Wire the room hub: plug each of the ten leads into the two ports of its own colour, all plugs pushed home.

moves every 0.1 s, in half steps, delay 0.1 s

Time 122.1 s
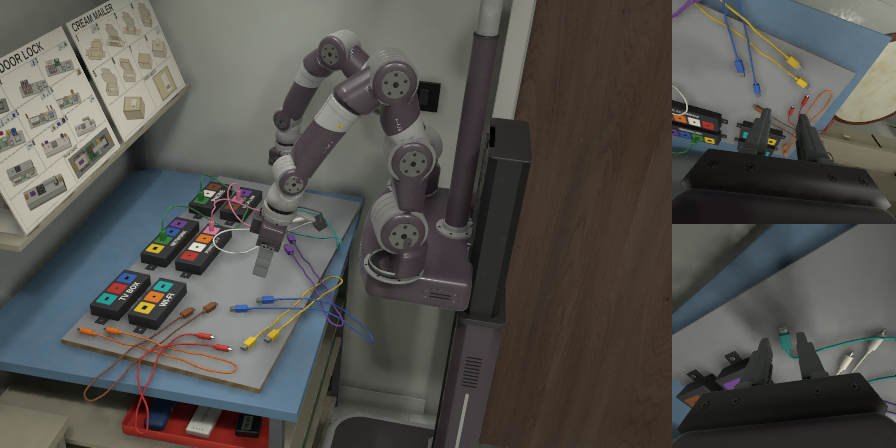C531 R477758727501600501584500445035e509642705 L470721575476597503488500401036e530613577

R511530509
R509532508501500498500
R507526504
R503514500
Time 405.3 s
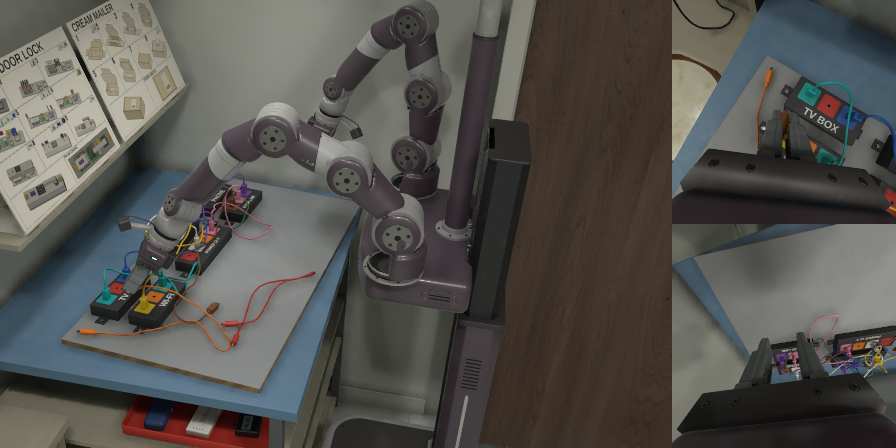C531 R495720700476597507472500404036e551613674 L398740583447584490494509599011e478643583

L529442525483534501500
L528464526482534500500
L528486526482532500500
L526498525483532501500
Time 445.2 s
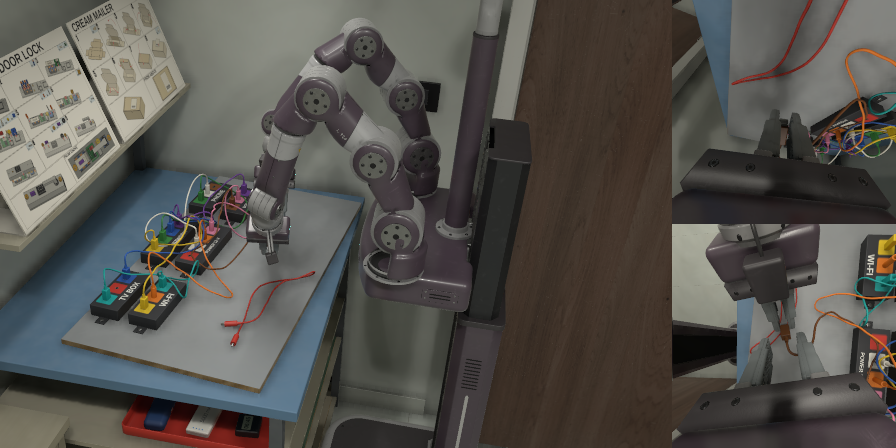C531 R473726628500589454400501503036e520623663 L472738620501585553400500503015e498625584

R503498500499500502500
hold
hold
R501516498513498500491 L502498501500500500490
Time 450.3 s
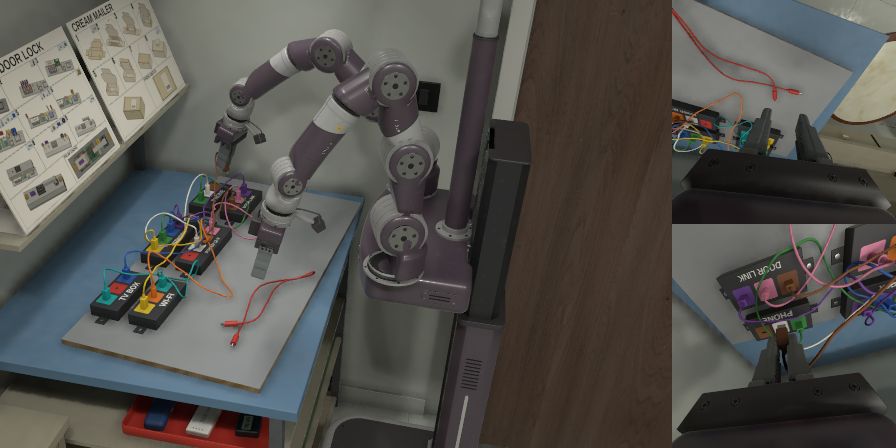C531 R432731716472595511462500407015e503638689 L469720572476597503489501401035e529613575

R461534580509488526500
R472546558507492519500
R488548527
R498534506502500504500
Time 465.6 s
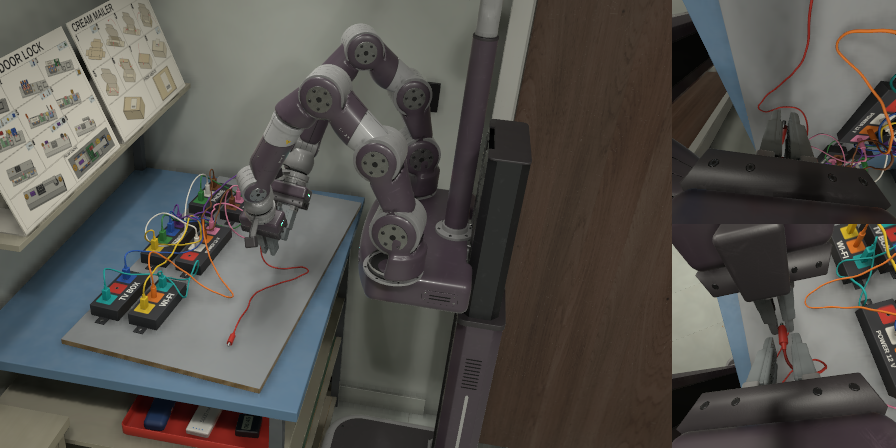C531 R476736626477581446408499539024e520626663 L472738620514593534407500538011e500626589

R503502497 L503500500
hold
hold
R502498501500500500476
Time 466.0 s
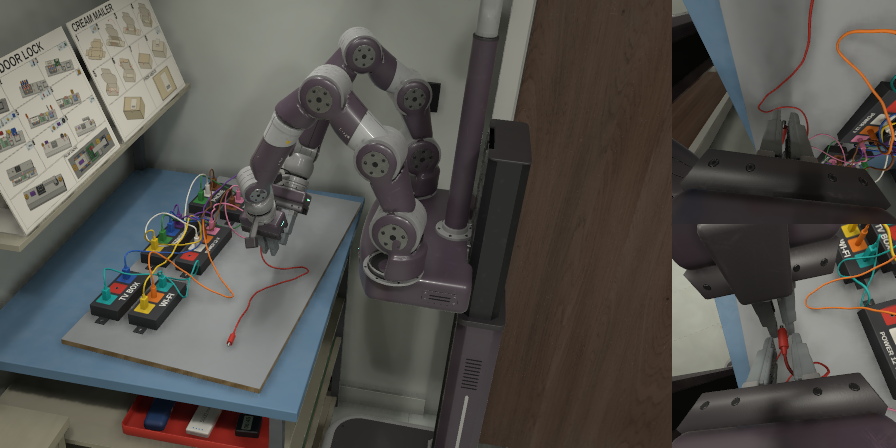C531 R475737625476581446408499539024e519627662 L473738620514593534407500538011e500626589

hold
hold
hold
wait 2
R503498500500500500505 L503498500502500501514
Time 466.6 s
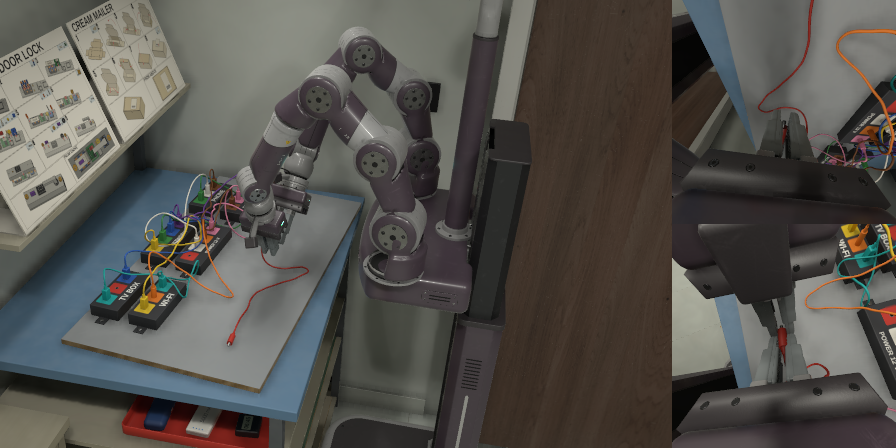C531 R475737625476581446408499539011e519627662 L473738620514593534407500538011e500626589

hold
hold
hold
L498490493
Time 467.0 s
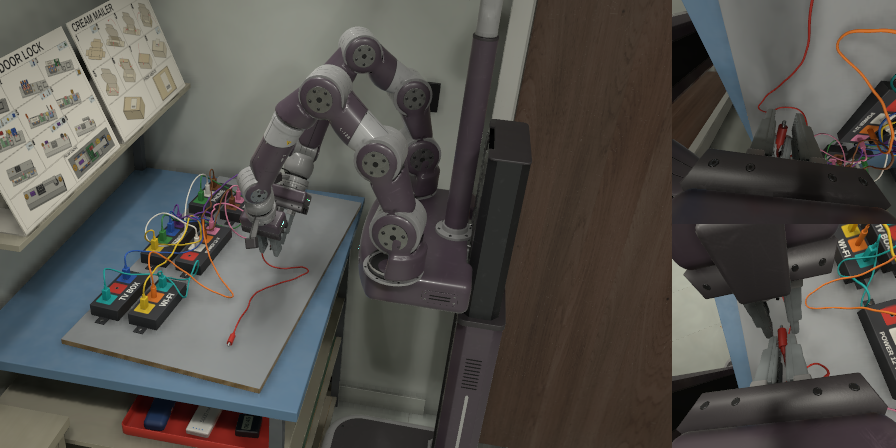C531 R475737625476581446408499539012e519627662 L473738620514593535407500538025e500626588

L494478482
L490466468499492502500
L488456453497480500500
R503500500503498500500 L489462448497470500500
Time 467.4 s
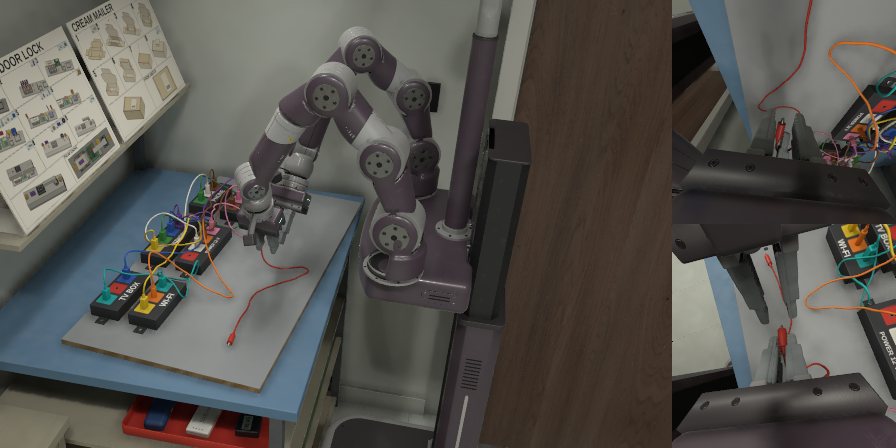C531 R475737625476581446408499539012e519627662 L471732614512593535406499533025e503624585

R502500501507492498500 L494476458497464500500
R500500503512484495500 L497486469497462500510
R499500504519478493500 L499492473496462499500
R500502506525476492500 L501494474496464499500
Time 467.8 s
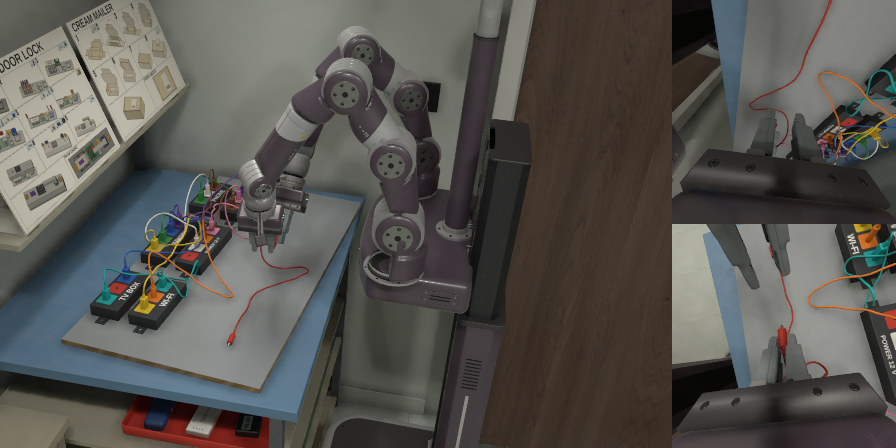C531 R475737626483585450405499531012e518627661 L469728606502593536400499507025e510620580

R500502506526474494500 L501494474497464500500
R502500507527474496500 L502492473497462500500
R501500508527474496500 L502492473496462499500
R498500509527474496500 L502492473496464499500
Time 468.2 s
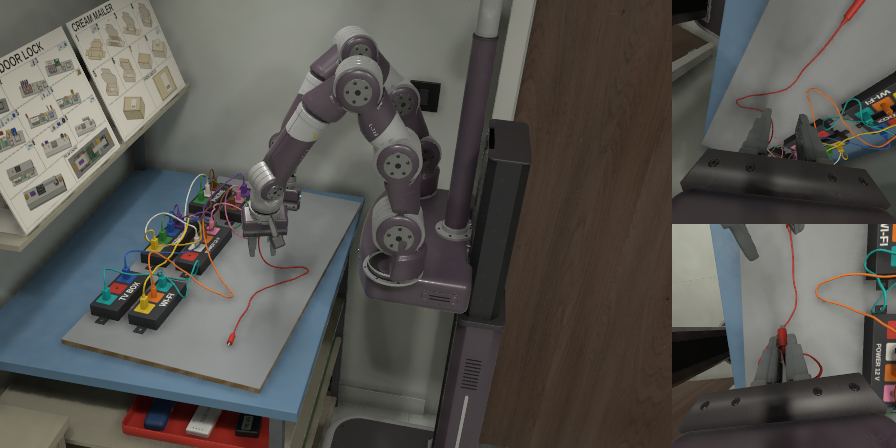C531 R475738627495594466401499511012e516626658 L469726600492594533402500478035e515617578

R497500510527474499500 L502494473496464499500
R497498510527472502500 L501494474496464499500
R497498510527472502500 L501492474497464500500
R498500509526474504500 L502492473498462499500
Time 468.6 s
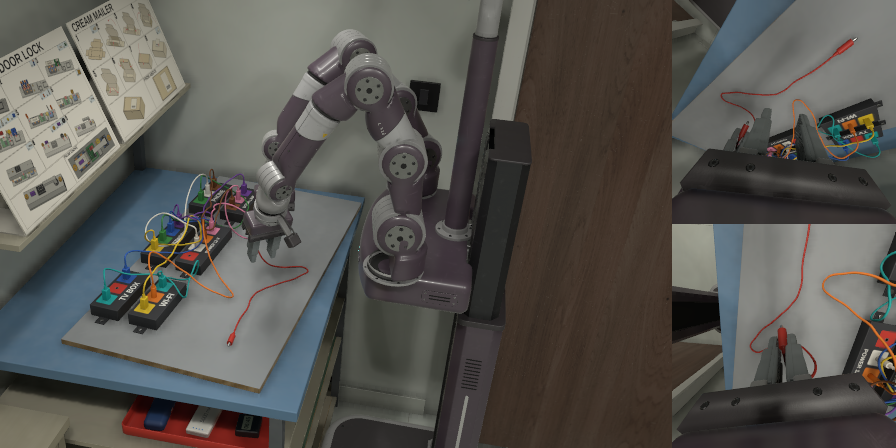C531 R473738629501599485401499490012e515627653 L468725594485595527412500452035e519616577

R496498507526474506500 L503492471497462497500
R492496509526474506500 L503492471497464497500
R487496510525472508500 L502492473496464499500
R479496509522472508500 L504494474497464497500
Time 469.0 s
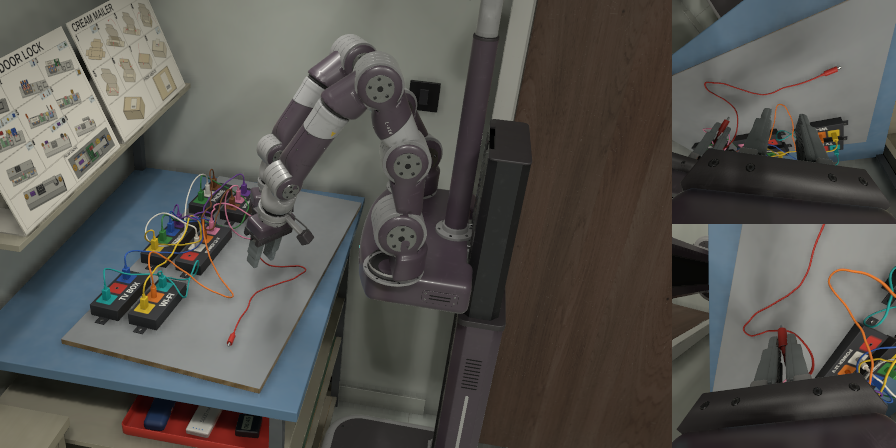C531 R471738630498600504405499470012e515628649 L468724587479596521430500429035e523614576

R471492509522470508500 L502494473498464499500
R463490513519468508500 L502494473498464499500
R453490512515468510500 L505494473497462497500
R446488511514468512500 L505492473497462497500
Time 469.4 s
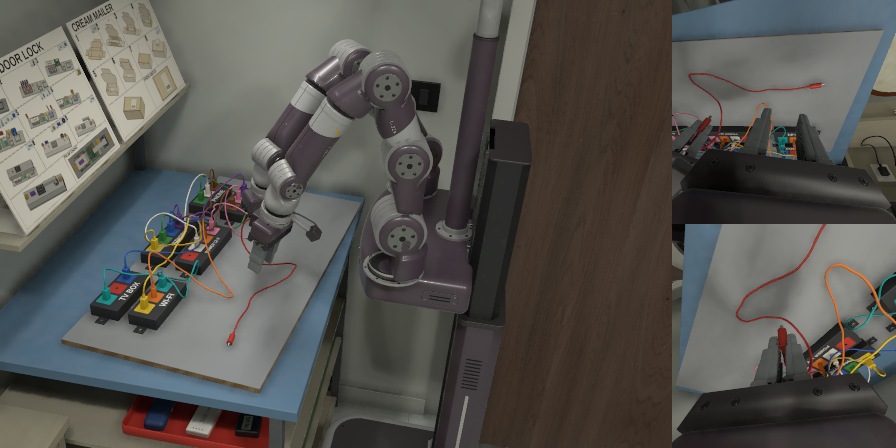C531 R464736633489598518415500448012e514630645 L469723581476596513453500412035e526614576

R440486512512466510500 L504492474498462496500
R436484514512466510500 L502492473500464497500
R434486512511466512500 L505494473498464499500
R434486512511466512500 L504494480498472499500
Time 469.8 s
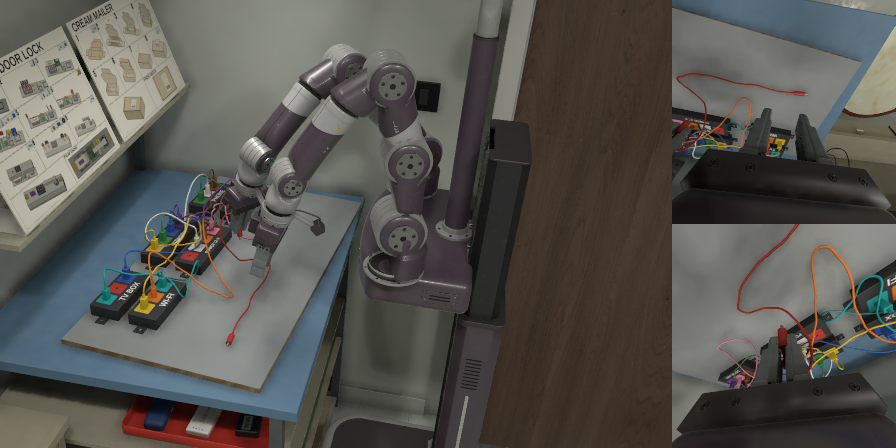C531 R450734635477595522431500428012e511633645 L469721574475597505479500402035e528613575

R434484512508466512500 L502496491498486499500
R434486510507466514500
R434490510507464514500
R437506509507466514500 L504498501500500500500
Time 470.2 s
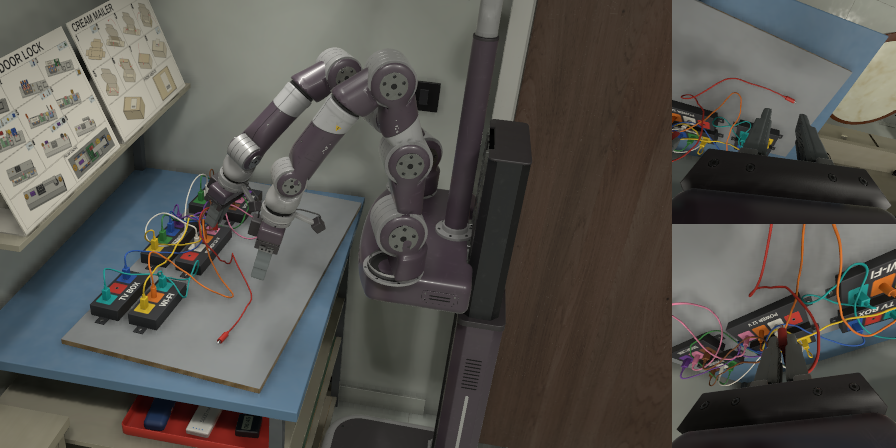C531 R435732637463591520452500412012e507635646 L469721572476597502489500401035e529613575

R443532509504470514500
R458548506504478511500
R480550504500488506500 L502498501
R497536500
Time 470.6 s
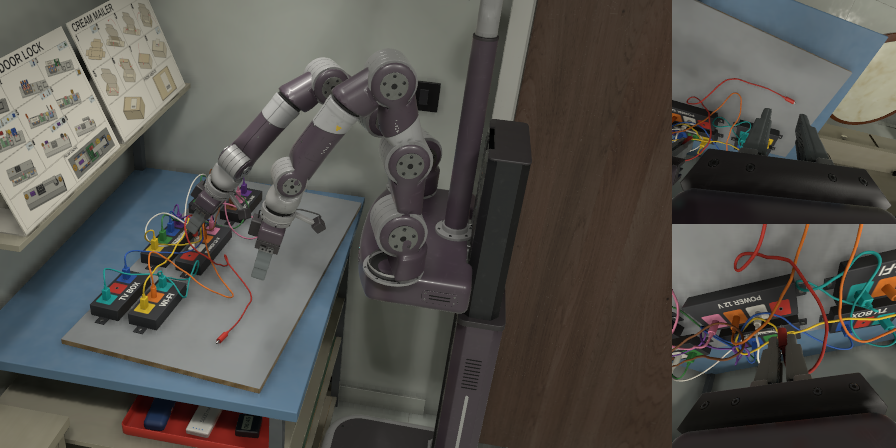C531 R423739638453587515470500404012e501642647 L469721572476597502489500401035e529613575

R504516501
hold
hold
hold
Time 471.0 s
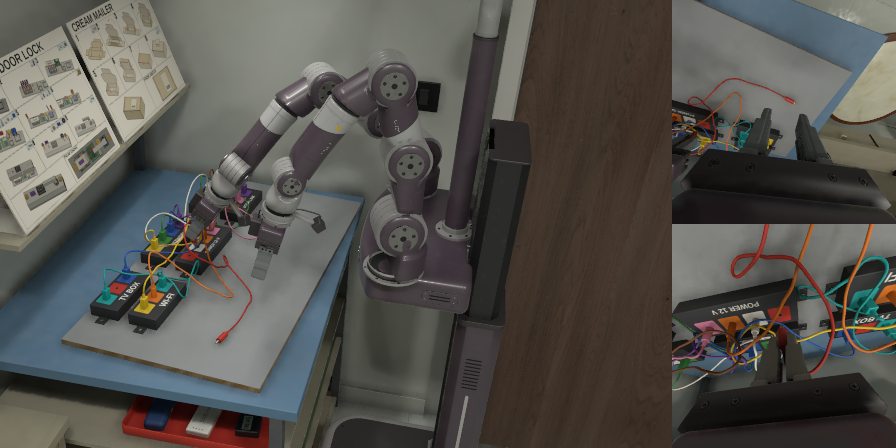C531 R423743638452587514471500404012e499644647 L469721572476597502489500401035e529613575

hold
R500512503502500501490
R499524504503500503500
R496528505502500504500
R492524506502500504500
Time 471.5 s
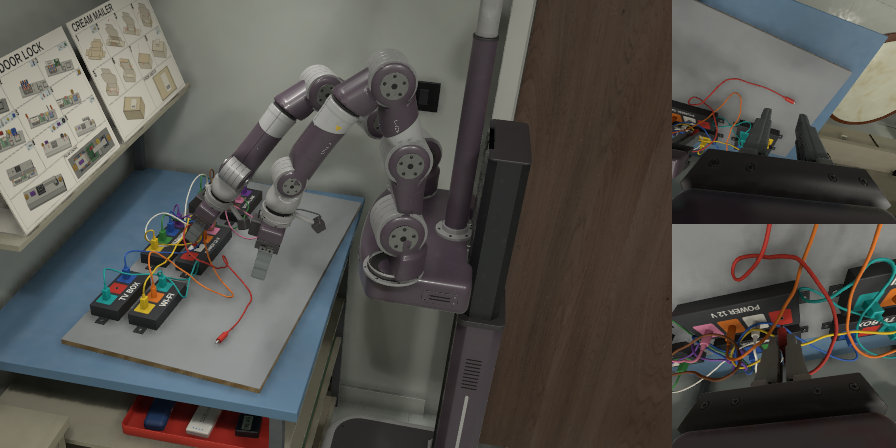C531 R423746638452586515471501404011e497646646 L469721572476597502489500401035e529613575

R491520508
R491516508500500503500
R492510506
R497508503
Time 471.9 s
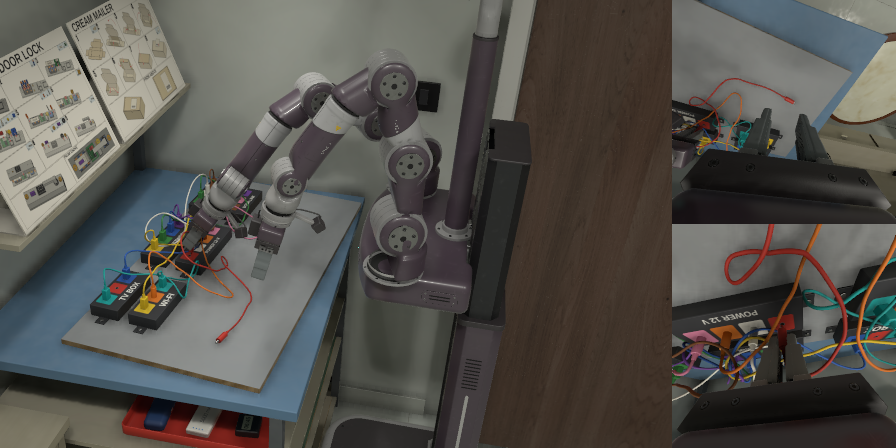C531 R420751639450585516471501404011e495651646 L469721572476597502489500401035e529613575

R500506500
R502506501
R502508504
R502510504
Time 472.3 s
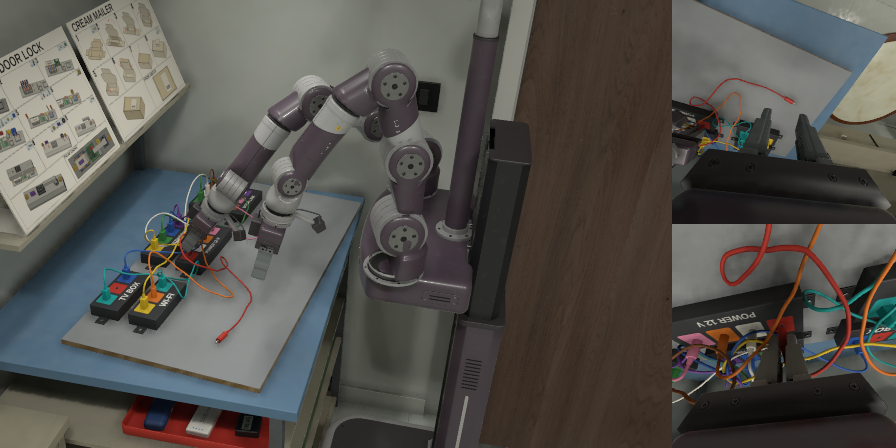C531 R420752639450585516471500404011e494652646 L469721572476597502489500401035e529613575

hold
hold
hold
R503512503
R505518504500500497500
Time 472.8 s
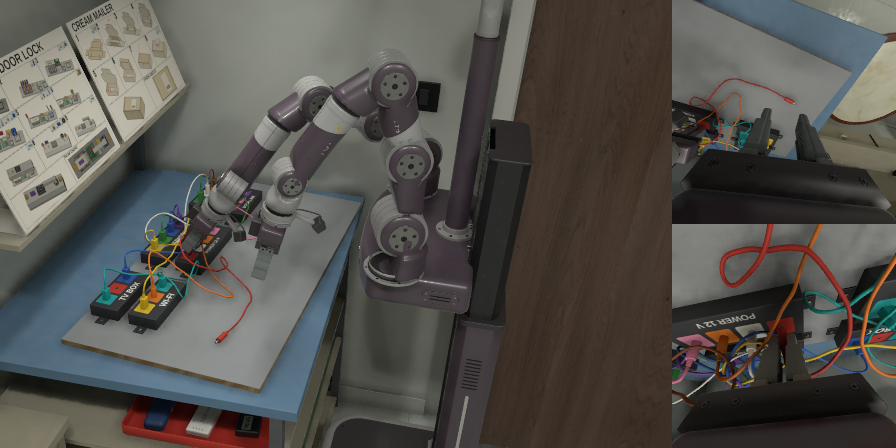C531 R420753639449585515471500404011e494652646 L469721572476597502489500401035e529613575

R509530505500500494500
R513540506498500493500
R515540504499500492500
R516542506
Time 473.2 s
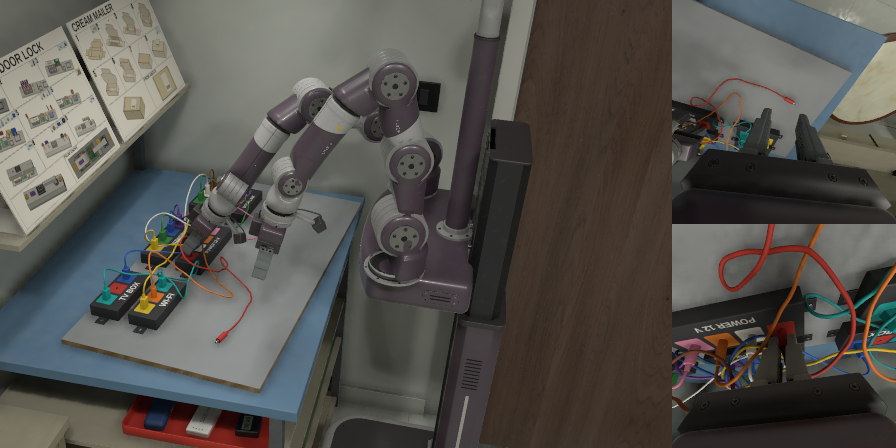C531 R420754639449585515471499404011e493653646 L470721572476597502489500401035e529613575

hold
R513534506
R510524506501502493500
R509514505501502496500
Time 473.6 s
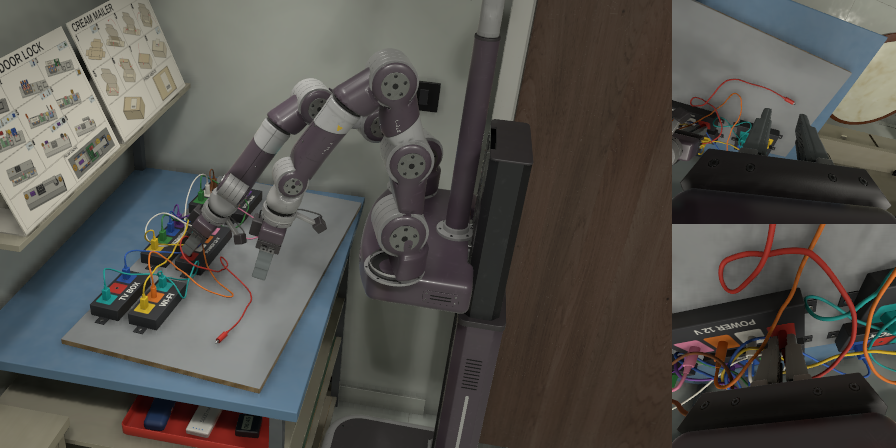C531 R420755639450585515472500404011e493654646 L470721572476597502489500401035e528613575

hold
R507512504
hold
hold
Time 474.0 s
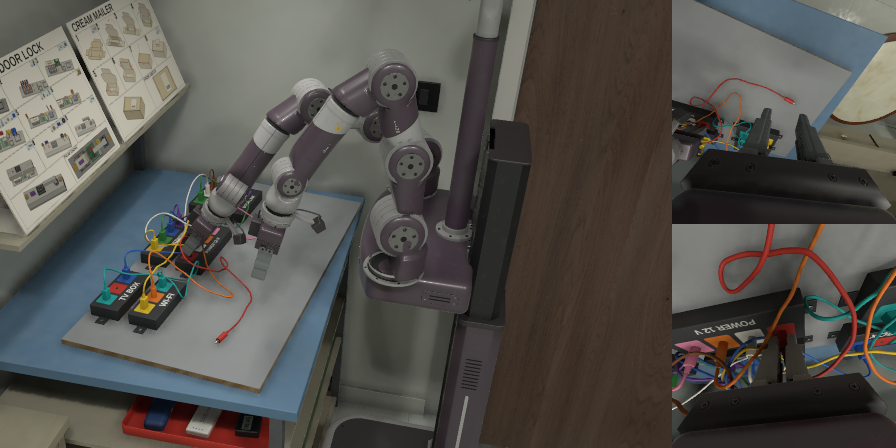C531 R420755639450585515471500404011e493654646 L469721572476597502489500401035e529613575

R505506504501500498510 L499506504499514492500
R503498503500500500500 L498514506497526485500
R508486499 L498516506496530483500
R517468496 L499514504494532482500
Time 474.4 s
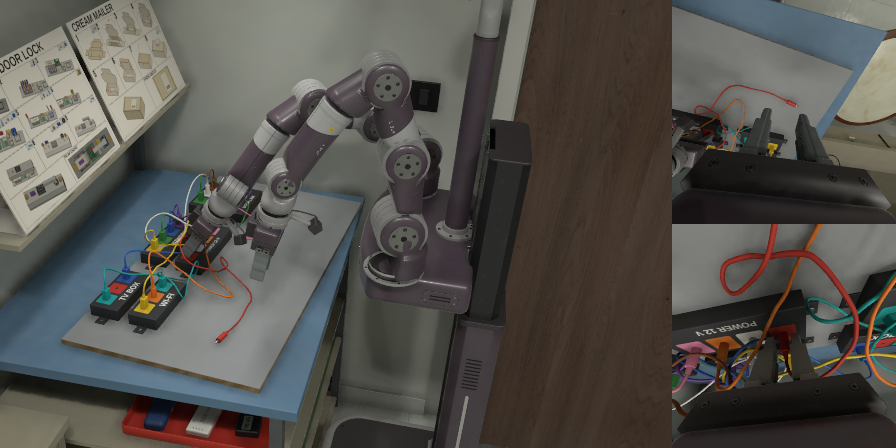C531 R420755640450585515471500404021e493654646 L469722573482598504479500402035e525614575

R532444493 L500514503494532482500
R542422494 L500514503493530484500
R548416502 L497514503492530485500
R554424517501500496515 L497514503492532485500
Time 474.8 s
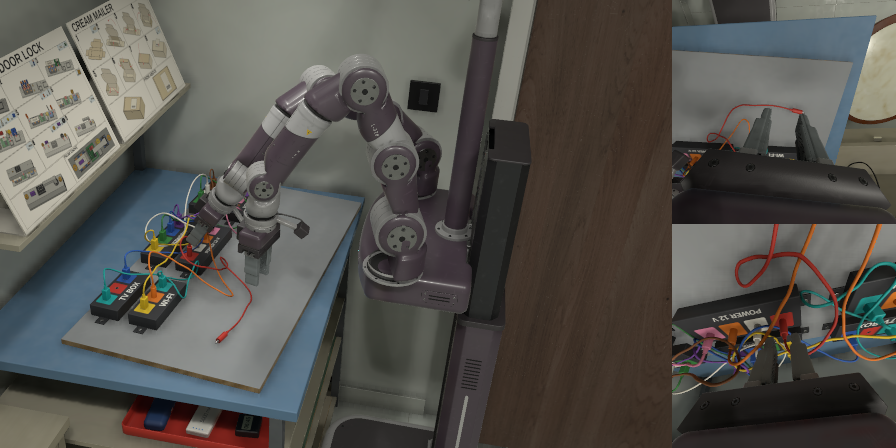C531 R425744638450585515471500404021e500644646 L468726573497600502456500410035e515616575

R563444540499500492500 L496514502489532485500
R571462558498500490500e546442539 L496514502488530487500
R575476566498502490500e542450541 L496514502488530487500
R575484572498502490500e542458541 L496514502488530487500
